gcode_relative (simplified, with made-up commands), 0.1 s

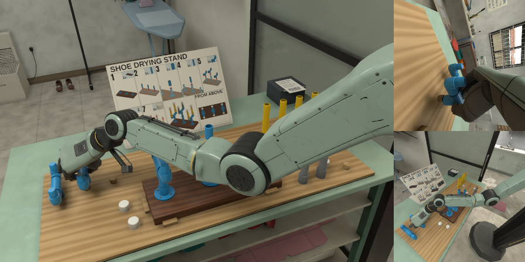R 748 413 81, 58 -3 -81, 12 99 5, 21, tips 19 36 148, 30 76 150, 8 76 150, -13 49 74. Base. Camera -80 436 695, 75 -37 -55, -47 -88 -6

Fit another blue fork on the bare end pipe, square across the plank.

G91 G1 X1.3 Y-17.5 Z13.2 A0.0 B0.0 C0.0 S6.7
M100 (thumb) -0.1 -1.1 1.1
M100 (ring) 0.0 0.5 -1.1
